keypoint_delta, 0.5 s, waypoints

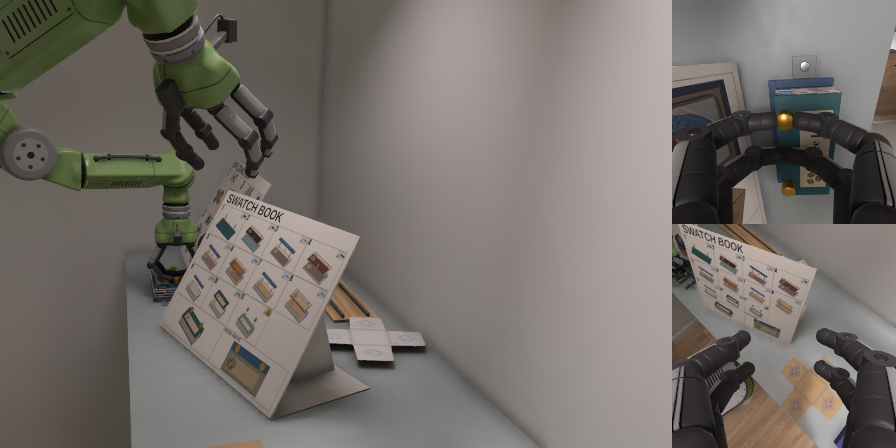R -124 96 777, 28 79 54, 89 0 -46, 63, tips 18 -40 147, 18 40 147, -18 40 147, -18 -40 147. L -335 465 1371, 1 100 0, -97 1 -24, 10, tips 19 13 130, 18 -13 130, -18 -6 130, -18 6 130. Base. Camera 496, 1 22 97, 100 -6 0

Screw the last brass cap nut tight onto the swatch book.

R500500500496500502504500498t500500500i500501500m500500500r500501500 L511499499509501513489501486t500500500i500501499m500500500r500500500 B500500500
